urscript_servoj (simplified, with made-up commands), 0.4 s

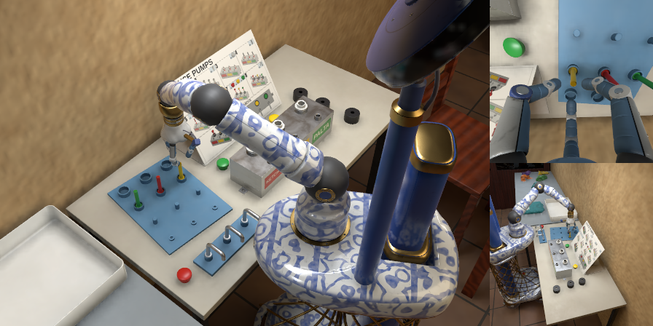R joints -2 51 -44 92 41 55 -83, 513 -234 916, -1 0 -100, 89 46 -1, 38, tips 0 -27 147, 23 13 146, -23 14 147. Torso joints 580. Base. Camera 90 937 2153, 13 -68 -72, -99 -17 -1
servoj([-0.0434, 0.8910, -0.7763, 1.6049, 0.7206, 0.9578, -1.4569])
rq_move(187)
set_thumb([0.000, -0.027, 0.147])
set_index([0.023, 0.013, 0.146])
set_middle([-0.023, 0.014, 0.147])
set_torso([0.580])
set_base([0.000, 0.000, 0.0000])

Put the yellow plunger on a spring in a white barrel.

servoj([-0.0425, 0.8952, -0.7691, 1.6062, 0.7333, 0.9466, -1.4610])
set_index([0.024, 0.014, 0.146])
set_middle([-0.024, 0.014, 0.147])
set_base([0.000, 0.000, 0.0002])
